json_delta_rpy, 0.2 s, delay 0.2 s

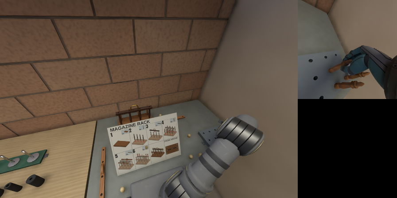R 279 -515 122, 3 -4 -100, 51 -86 5, 11, tips 13 28 104, 20 53 105, 6 50 104. Base. Camera 22 134 720, 76 -22 -61, -28 -96 0

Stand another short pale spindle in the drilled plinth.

{"arm": {"position": {"x": -0.5, "y": -0.4, "z": 17.6}, "grip": 0.00}}
